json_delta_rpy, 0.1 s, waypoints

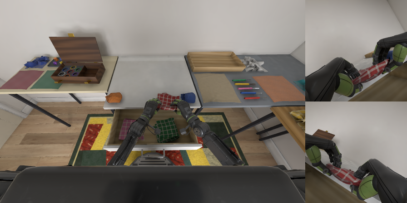R 453 -132 793, 58 47 -67, 68 17 71, 7, tips 16 32 123, 21 54 124, 4 55 125, -13 52 122, -27 53 109. L 454 -45 794, 59 -47 -66, -68 17 -72, 17, tips 15 -30 125, 21 -62 126, 4 -63 126, -12 -64 122, -27 -66 109. Base. Head 0 55. Camera 92 -1 1362, 57 0 -82, 0 -100 0

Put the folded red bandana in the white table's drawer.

{"right": {"position": {"x": -5.2, "y": -1.0, "z": 1.3}, "grip": 0.00, "thumb": {"thumb_x": 1.0, "thumb_y": 10.3, "thumb_z": -2.7}, "index": {"index_x": 0.0, "index_y": -5.3, "index_z": -1.4}, "middle": {"middle_x": 0.0, "middle_y": -4.1, "middle_z": -1.0}, "ring": {"ring_x": 0.4, "ring_y": -2.8, "ring_z": 0.3}, "little": {"little_x": 0.0, "little_y": -0.9, "little_z": 0.0}}, "left": {"position": {"x": -1.6, "y": 0.3, "z": 5.7}, "rotation": {"roll": -0.1, "pitch": 0.4, "yaw": 0.4}, "grip": 0.12, "thumb": {"thumb_x": 0.0, "thumb_y": 0.7, "thumb_z": -0.7}, "index": {"index_x": 0.0, "index_y": 8.6, "index_z": 0.1}, "middle": {"middle_x": 0.0, "middle_y": 6.7, "middle_z": 0.0}, "ring": {"ring_x": 0.0, "ring_y": 6.1, "ring_z": 0.0}, "little": {"little_x": 0.0, "little_y": 6.1, "little_z": 0.0}}, "base": {"forward": -0.1, "left": 0.0, "turn_left": 0.0}, "head": {"pan": -0.2, "tilt": 0.0}}
